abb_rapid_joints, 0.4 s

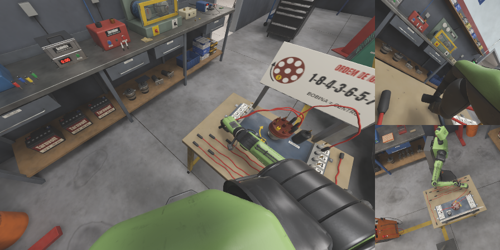R joints -25 45 111 -23 36, 449 -358 69, 45 -12 -89, 89 11 44, 2, tips 15 34 124, 16 58 125, 7 44 64, -10 42 56. Torso joints 775. Base. Head -18 56. Camera 117 -23 698, 53 -17 -83, -31 -95 0
MoveAbsJ [-24.5,45.1,110.5,-23.3,35.9], vmax, fine, tool0;
g_MoveTo 2.2;
Set_thumb [14.7,33.9,123.9];
Set_index [16.1,57.9,125.2];
Set_middle [6.5,44.2,63.8];
Set_ring [-10.2,42.5,56.1];
Set_torso [774.8];
Set_base [0.0,0.0,0.0];
Set_head [-18.1,56.0];

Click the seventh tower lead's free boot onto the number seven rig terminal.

MoveAbsJ [-18.0,50.2,106.4,-28.2,21.1], vmax, fine, tool0;
g_MoveTo 0.0;
Set_thumb [17.1,55.6,115.3];
Set_index [19.8,37.0,116.3];
Set_middle [6.5,45.2,63.0];
Set_ring [-10.2,43.4,55.2];
